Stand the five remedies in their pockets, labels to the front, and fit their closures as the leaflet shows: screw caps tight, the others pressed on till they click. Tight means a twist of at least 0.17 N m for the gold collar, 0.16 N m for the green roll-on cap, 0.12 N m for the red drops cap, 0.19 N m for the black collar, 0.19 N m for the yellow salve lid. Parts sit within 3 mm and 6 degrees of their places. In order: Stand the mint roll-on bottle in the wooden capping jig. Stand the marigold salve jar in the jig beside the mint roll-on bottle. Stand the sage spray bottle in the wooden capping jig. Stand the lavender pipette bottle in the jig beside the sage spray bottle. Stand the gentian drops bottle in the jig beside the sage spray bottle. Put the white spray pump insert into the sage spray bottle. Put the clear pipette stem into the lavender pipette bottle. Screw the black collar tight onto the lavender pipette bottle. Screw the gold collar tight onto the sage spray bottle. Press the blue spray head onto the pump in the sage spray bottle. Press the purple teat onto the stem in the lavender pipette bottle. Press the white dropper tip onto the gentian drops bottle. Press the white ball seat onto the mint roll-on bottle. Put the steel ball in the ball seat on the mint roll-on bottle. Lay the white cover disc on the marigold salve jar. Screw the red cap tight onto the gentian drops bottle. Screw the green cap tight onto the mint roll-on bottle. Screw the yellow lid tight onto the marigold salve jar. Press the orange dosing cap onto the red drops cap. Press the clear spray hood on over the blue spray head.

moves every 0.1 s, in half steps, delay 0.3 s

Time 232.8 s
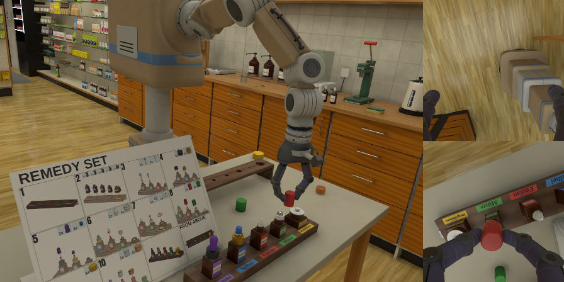C519 R548599437500600500405500469019t500480645i500516646e512488455 L480532696500600500554500416126t500575646i500426647e428445692

hold
hold
hold
R496502501500472500500 B500500500
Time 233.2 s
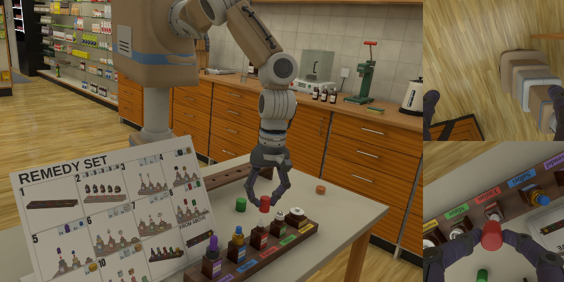C519 R538599432500600500403500476019t500480645i500516646e505488453 L487532694500600500548500412126t500575646i500426647e433445694

R496508501500442500500
R493510503500432500500
R493508503500436500500
R494502501500460500500
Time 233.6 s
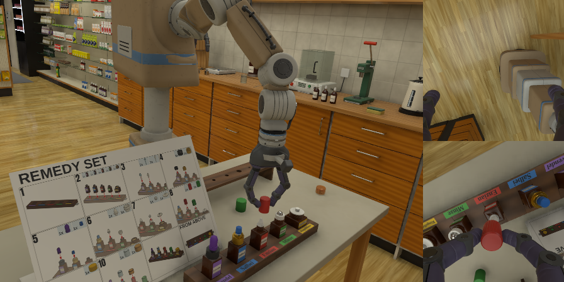C519 R537600432500600500408500461019t500480645i500516646e506488453 L487532694500600500548500412126t500575646i500426647e432445694

R496498501
R498496502500498498500
hold
hold
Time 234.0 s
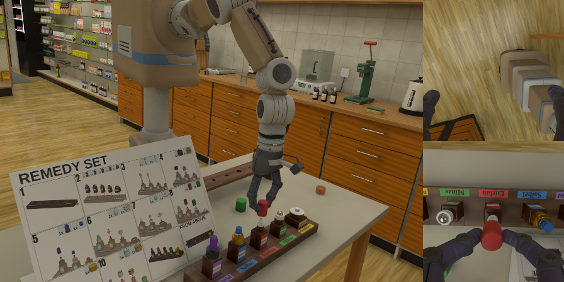C519 R537602432500600500428500431019t500480645i500516646e508487454 L487532694500600500548500412126t500575646i500426647e432445694

R496510499
R496526499498500500500
R498536500
R498536502
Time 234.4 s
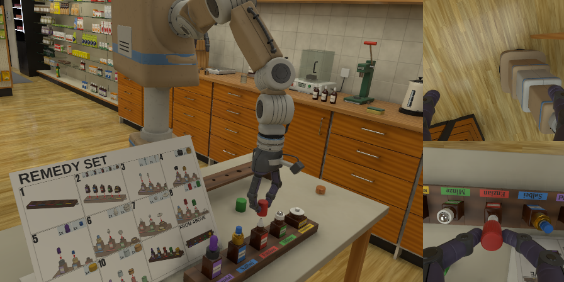C519 R537602432500600501428501430019t500480645i500515646e508488454 L487532694500600500548500412126t500575646i500426647e432445694

R498526502
R496512501498506500500
R496504501498534500500
R496500501500566500500e491508496
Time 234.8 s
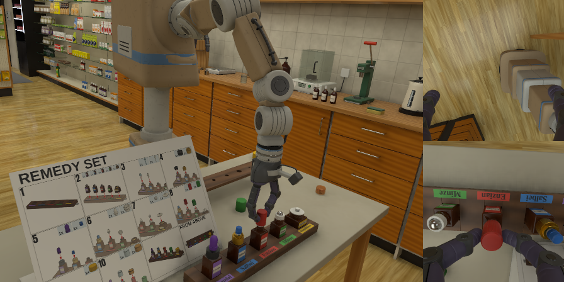C519 R537611432500600500428500430019t500480645i500516646e512493455 L487532694500600500548500412126t500575646i500426647e432445694

R496500501500592500500
R495500503500608500500
R495500503500616500500
R497500504500614500500e489510496
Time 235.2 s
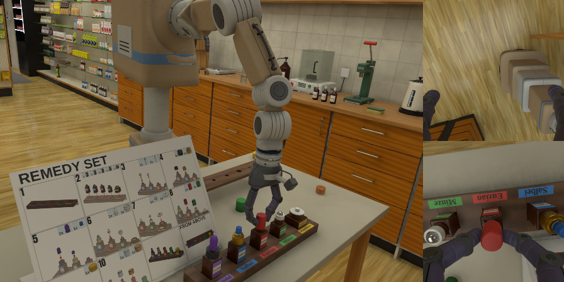C519 R537611432500600499406500467019t500480645i500515646e511495454 L487532694500600500548500412126t500575646i500426647e432445694

R497500504500618500500
R497500504500618500500e487518495
R497500504502616500500
R497500504502616500500
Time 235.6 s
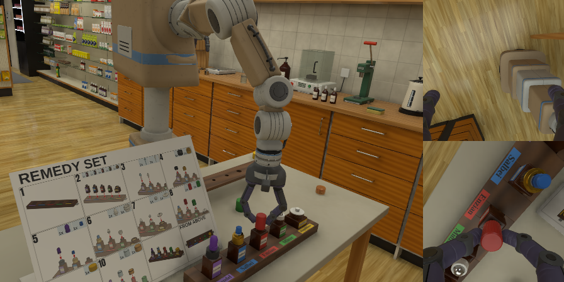C519 R537611432500600499409500541019t500480645i500515646e508496453 L487532694500600500548500412126t500575646i500426647e432445694

R497500504500616500500
R497500504500618500500e483522494
R498500502500618500500
R498500502502618500500
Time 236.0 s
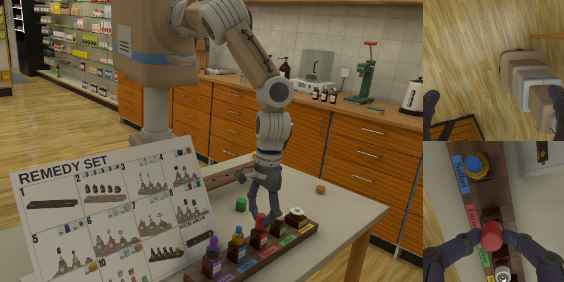C519 R537611432500600500472500596019t500480645i500515646e505499452 L487532694500600500548500412126t500575646i500426647e433445694

R498500502502614500500
R498500502500616500500e482530498
R498500500500614500500
R498500500502618500500
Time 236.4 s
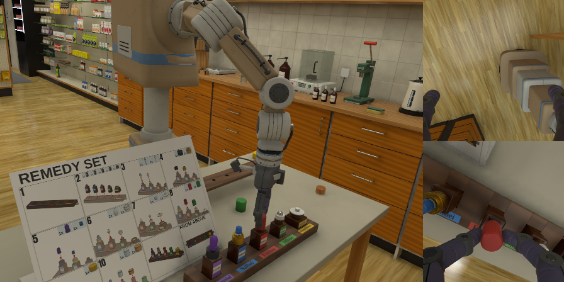C519 R537611432500600500564500577019t500480645i500515646e502504451 L487532694500600500548500412126t500575646i500426647e432445694

R496500499502616500500
R496500501500616500500
R496500501500618500500
R496500499500614500500e489536506
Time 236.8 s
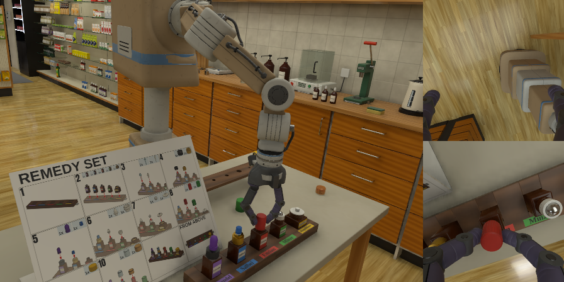C519 R538612432500600501599500513019t500480645i500515646e498509451 L487532694500600500548500412126t500575646i500426647e432445694

R496500499500614500500
R496500501500612498500
R494500501500586500500
R496500501500560500500
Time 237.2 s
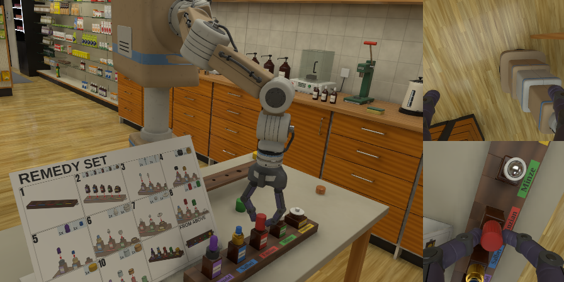C519 R538612432500600500566500425019t500480645i500515646e496516452 L487532694500600500548500412126t500575646i500426647e433445694

R496500501500530500500
hold
hold
R496500501500498500500t500512496i500483493
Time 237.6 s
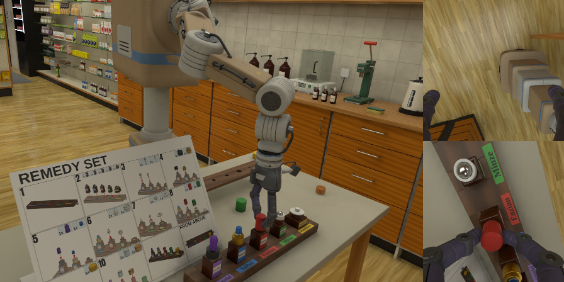C519 R537612432500600500526500403019t500480645i500515646e495519453 L487532694500600500548500412126t500575646i500426647e433445694

R496500501500496500500t500504499i500494498
R496500501500496500500t500499500i500501500
R496500501500492500500t500497500i500503500
R496500501500466500500t500496500i500503500
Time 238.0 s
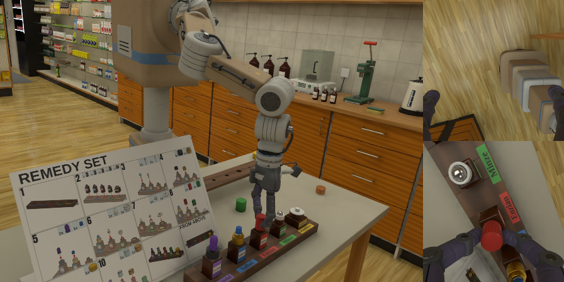C519 R537612431500600500525500403019t500480645i500516646e495519453 L487532694500600500548500412126t500575646i500426647e433445694

R496498501500434500500
R497494504500408500500t500499500i500504500
R497494504500392500500i500504500
R495496503500386500500
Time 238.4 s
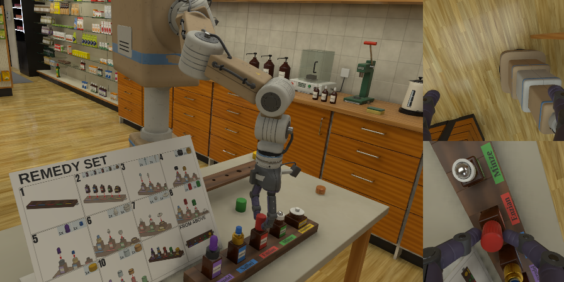C519 R537612431500600500543500410026t500476645i500519646e495517453 L487532694500600500548500412126t500575646i500426647e433445694

R498494502500386498500i500502501e509476496
R496494501500388500500
R498496502500386500500t500500501
R498496502500386500500
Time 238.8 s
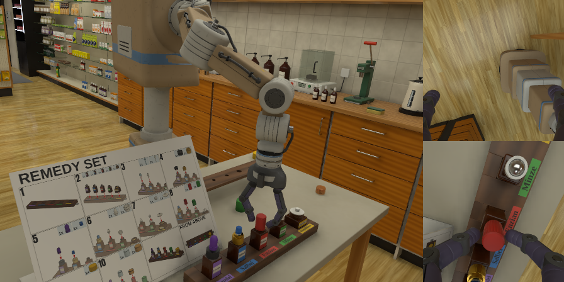C519 R537612432500600500595500469030t500476645i500523646e497511452 L487532694500600500548500412126t500575646i500426647e432445694

R498494502500384500500
R498496502500386500500e514480503
R498496502500384498500
R498496502500386498500
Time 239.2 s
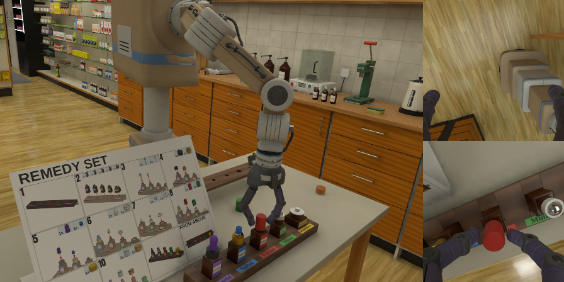C519 R537612432500600500586500551031t500476646i500524647e501505451 L487532694500600500548500412126t500575646i500426647e432445694

R496496501500384500500
R496498501500388500500
R498498502500388500500
R498496500498388500500e512490502
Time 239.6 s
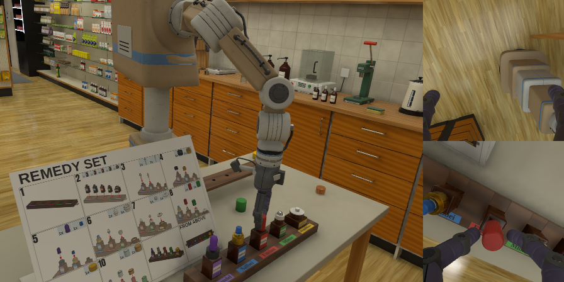C519 R537611432500600501515499599031t500476646i500524647e504500452 L487532694500600500548500412126t500575646i500426647e432445694

R498496500498390498500t500506500i500494500
R496496499500414498500
R498496502500444500500t500506500i500494500
R498496502500472500500t500501500i500497500
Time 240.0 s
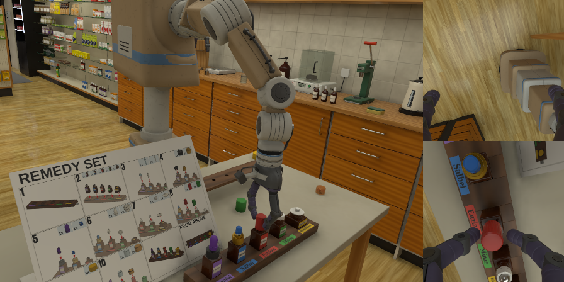C519 R537611432499600500436500576031t500476646i500523647e507497453 L487532694500600500548500412126t500575646i500426647e432445694

Rt500507497i500490496
Rt500513494i500482492
R498498500500506500500t500518492i500475488
R498498500500534500500t500516493i500476489
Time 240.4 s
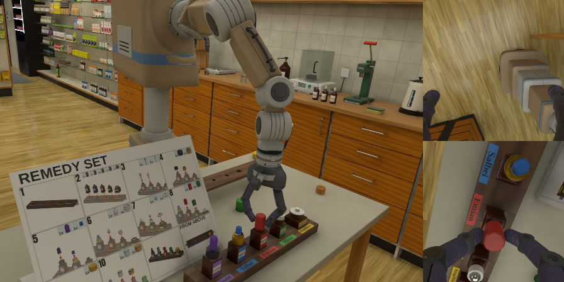C519 R537611432499600500412499548021t500481647i500519647e509496453 L487532694500600500548500412126t500575646i500426647e432445694

R498498502500566500500
R496498501498592500500
R496498501498610500500e482518496
R498498502500614500500
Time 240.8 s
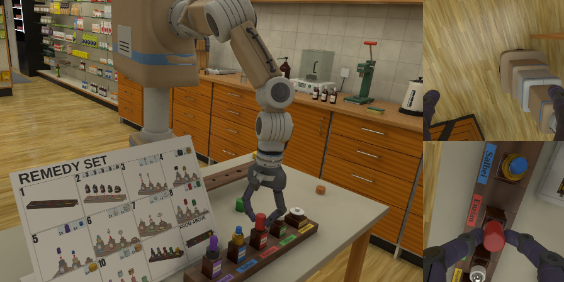C519 R537612432499600500422499563019t500482646i500518646e508497453 L487532694500600500548500412126t500575646i500426647e432445694

R498496502500616500500
R496496499500616500500
R498498500500616498500e480524496
R498498502500616500500
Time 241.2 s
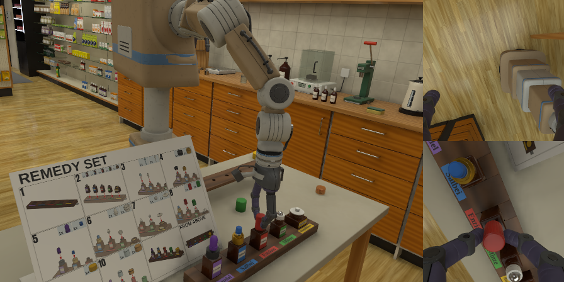C519 R537612432499600500492500600019t500482646i500518646e505500452 L487532694500600500548500412126t500575646i500426647e432445694

R496496501500614500500
R496496501500614500500
R498498502500616500500e481530502
R498498502500616500500
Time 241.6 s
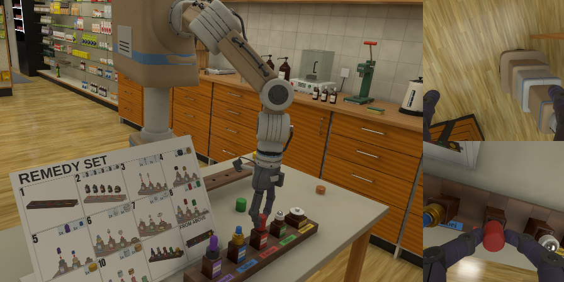C519 R537612432500600500571500570019t500482646i500518646e500505451 L487532694500600500548500412126t500575646i500426647e432445694

R496496501500616500500
R496496499500614500500
R498498502500616498500
R498498502500614498500
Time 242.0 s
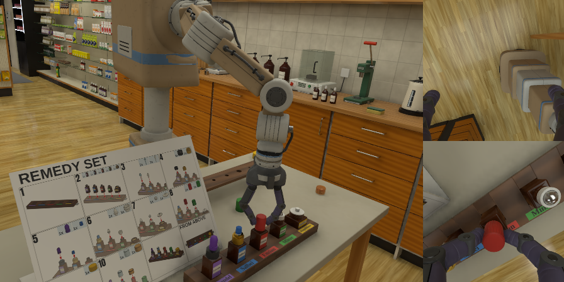C519 R537612432500600500598500480019t500482646i500518646e497511451 L487532694500600500548500412126t500575646i500426647e432445694

R498496502500610500500
R496498501500586500500
R498498502500558500500
R498496502500528500500
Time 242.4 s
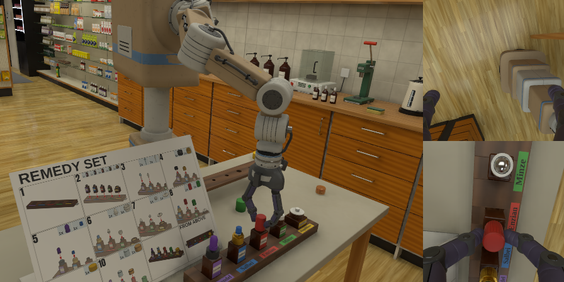C519 R537612432501600500558500418019t500482646i500518646e494517452 L487532694500600500548500412126t500575646i500426647e432445694

R498496502500508500500
hold
hold
R496496501500498500500t500508497i500488496
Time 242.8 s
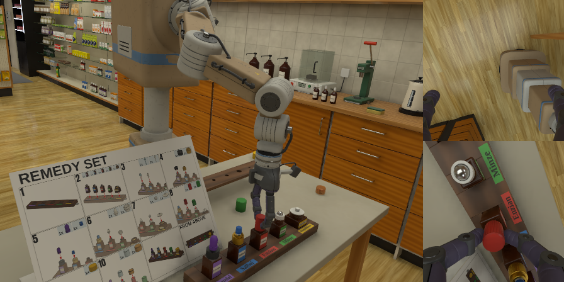C519 R537612432500600500524500403019t500482646i500518646e494519453 L487532694500600500548500412126t500575646i500426647e432445694

R496496501500494500500t500499500i500499500
Rt500498500i500502500
R498498500500494500500t500496500i500504500e504506503
R498498500500468500500i500504500
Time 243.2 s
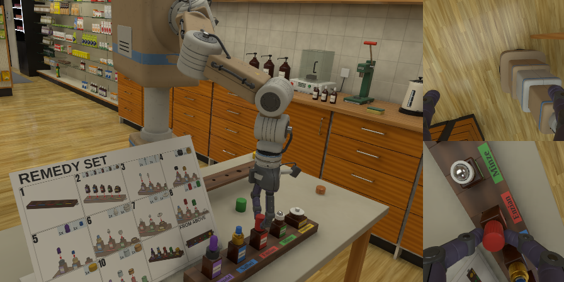C519 R537612432500600500526500403020t500481646i500518646e494519453 L487532694500600500548500412126t500575646i500426647e432445694

R498496502500436500500
R498496502500412500500t500498500
R498496500500400500500i500501500
R498496500500392500500i500501500
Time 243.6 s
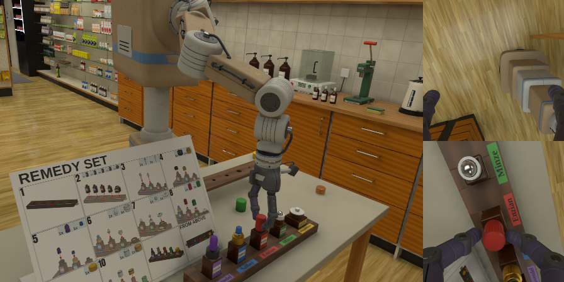C519 R537612432500600500550500413028t500477646i500522646e494518453 L487532694500600500548500412126t500575646i500426647e433445694

R498496502500392498500
R496496501500390500500
R498496502500392500500e510478500
R498496502500394500500
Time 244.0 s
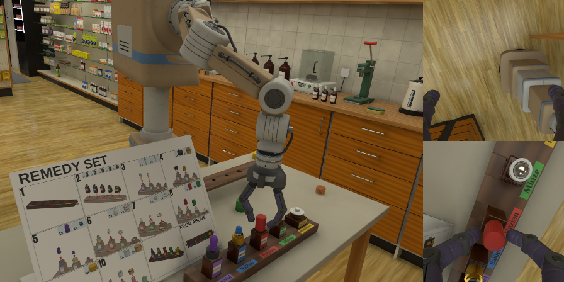C519 R537612432500600500597500474031t500476646i500523647e497511452 L487532694500600500548500412126t500575646i500426647e433445694

R498496502500392500500
R496496501500392500500
R498496500500392500500
R498496500500392500500
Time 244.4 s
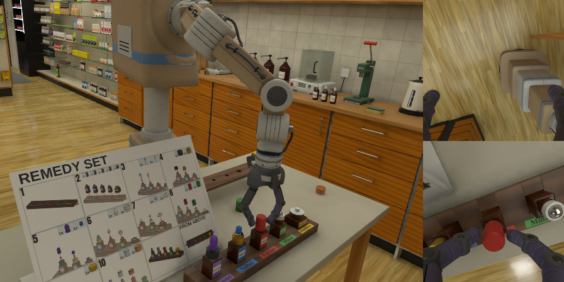C519 R537612432500600500584500554031t500476646i500524647e500506451 L487532694500600500548500412126t500575646i500426647e432445694

R498496502500394498500e512484502
R498496502500392498500
R498496502500390500500
R498498502498390500500
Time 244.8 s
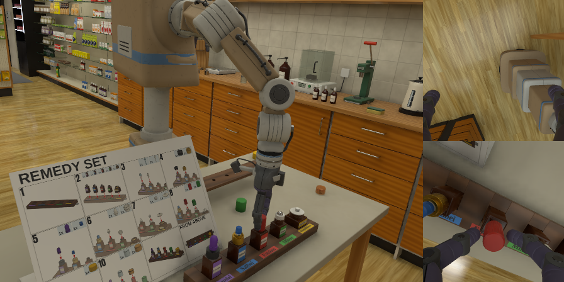C519 R537612432500600501509499600031t500476646i500524647e504501452 L487532694500600500548500412126t500575646i500426647e432445694

R498498502498390500500e514488503
R496496499500392500500
R496496499500396500500t500505500i500495500
R498496502500418500500
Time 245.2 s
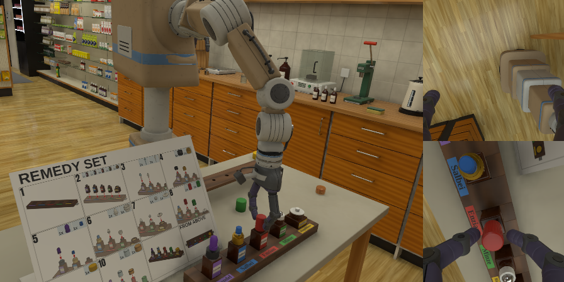C519 R537612432499600500433500574031t500476646i500524647e507498453 L487532694500600500548500412126t500575646i500426647e432445694

R498496502500446500500t500505500i500495500
R498496500500474498500t500505500i500495500
Rt500504499i500493498
Rt500514494i500479491
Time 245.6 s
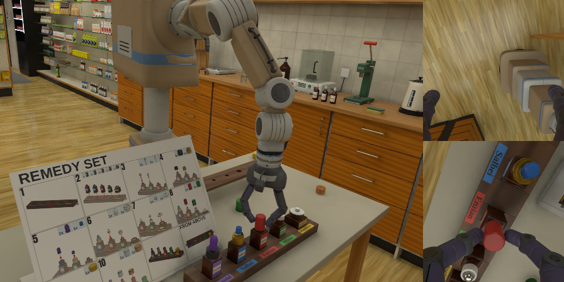C519 R537612432499600500405499531023t500480646i500520647e510496454 L487532694500600500548500412126t500575646i500426647e432445694

R498498502500506500500t500523489i500466482
R498498502500532500500t500525487i500463479
R496498501500562500500t500525487i500463479e491510496
R496498501500586500500
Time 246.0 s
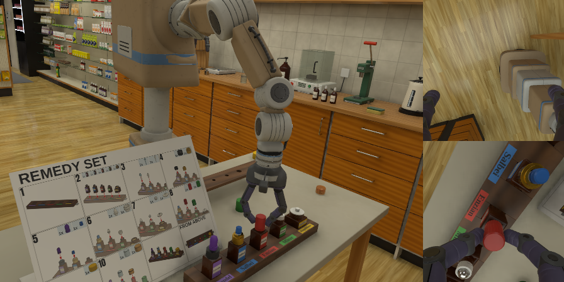C519 R537612432500600500404500529019t500483646i500518646e510496454 L487532694500600500548500412126t500575646i500426647e432445694

R498498502500600500500
R498498500500608500500
R498498500500610500500e485518495
R498498502500608500500
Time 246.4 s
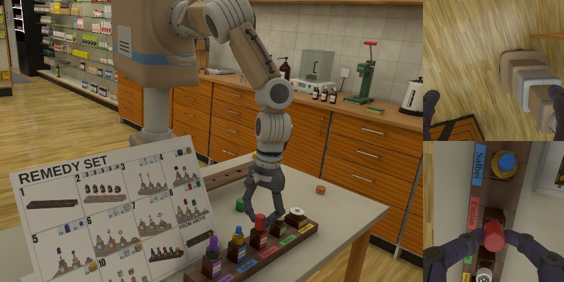C519 R537612432500600500437500578018t500483645i500518646e508498453 L487532694500600500548500412126t500575646i500426647e432445694

R496496501500608500500
R496498501500606500500
R498498502500606500500e482524498
R498496502500608500500
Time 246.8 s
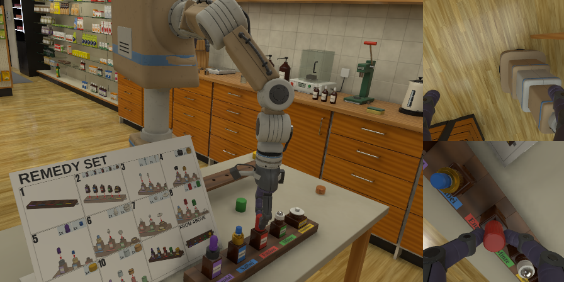C519 R537612432500600500514500599018t500483645i500518646e504501452 L487532694500600500548500412126t500575646i500426647e432446694

R498498502500608500500
R498498500500606500500
R498498502500610500500
R496498501500606500500
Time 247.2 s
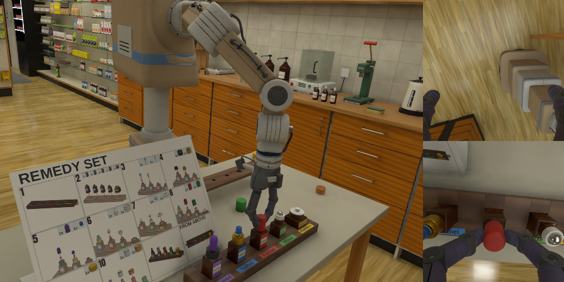C519 R537612432500600500581500559018t500483645i500518646e500506451 L487532694500600500548500412126t500575646i500426647e432445694

R496496501500606500500e485530503
R498496502500606500500
R498498502500604500500
R496498501500580500500
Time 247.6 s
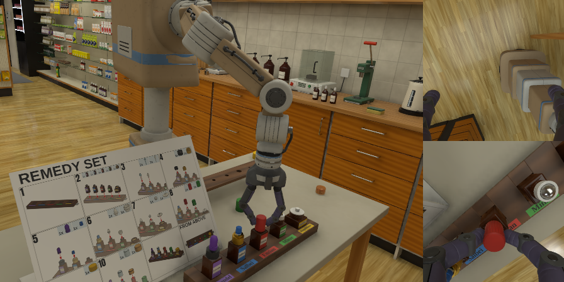C519 R537612432500600500598500481018t500483645i500518646e497511452 L487532694500600500548500412126t500575646i500426647e432445694

R496496501500552500500
R496496501500528500500
hold
hold
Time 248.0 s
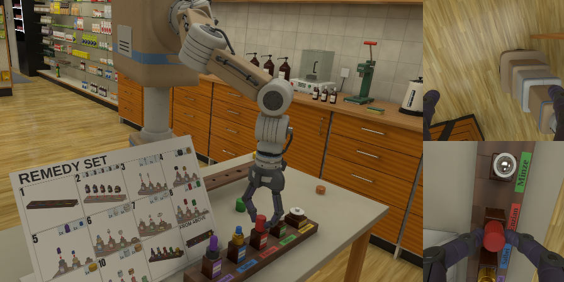C519 R537613432500600500570500429018t500483645i500518646e495516452 L487532694500600500548500412126t500575646i500426647e432445694

Rt500519492i500471486
R498494502t500507498i500489497
R498492502t500499500i500501500
R498488502t500497500i500503500
R496476501t500496499i500504499
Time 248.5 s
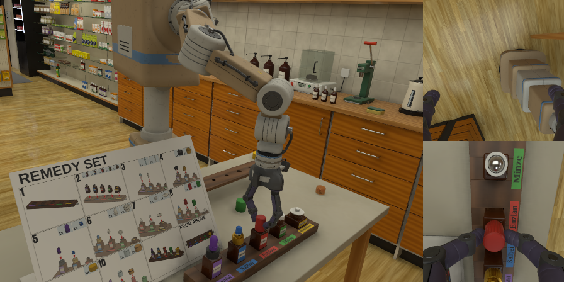C519 R537612432500600500567500426019t500483645i500518646e495516452 L487532694500600500548500412126t500575646i500426647e432445694

R498464502t500499500i500501500
R496458511500496498500t500493500i500507500
R495458524500488500500t500490501i500509501e485470493
R493468535500468500500i500509500e487458493
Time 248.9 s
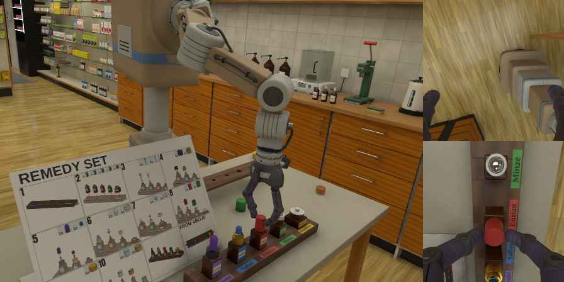C519 R537608432500600500567500426026t500479645i500522646e494514452 L487532694500600500548500412126t500575646i500426647e432445694

R492482547502444500500t500494500e493466494
R493490554502420500500
R491496553500402500500t500499500
R491498553500390500500
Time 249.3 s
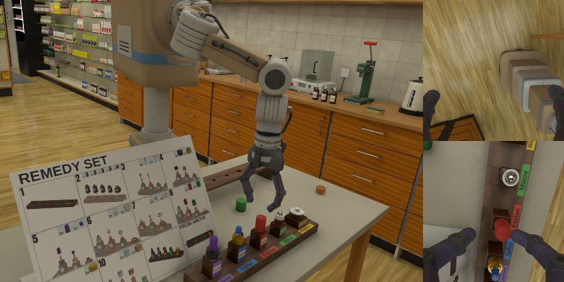C519 R536602441500600500587500450046t500469646i500531646e490507450 L487532694500600500548500412126t500575646i500426647e433445694

R492498551502390500500e506486499
R492500551502390500500e508490500
R492504551500390500500e512486500
R491506553500388500500e516490501
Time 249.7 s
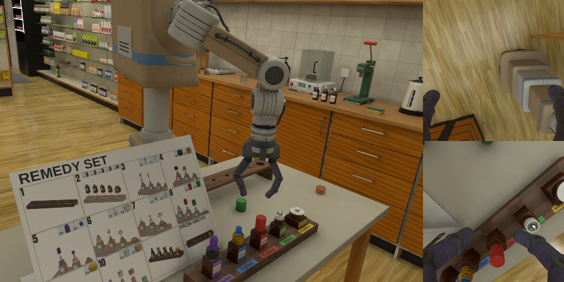C519 R535602452500600500596500529047t500468646i500532646e490502450 L487532694500600500548500412126t500575646i500426647e432445694

R492506551502390500500e518492502
R492508549502390500500e522490500
R490512549500390500500e526494501
R492516549500388500500e530500502
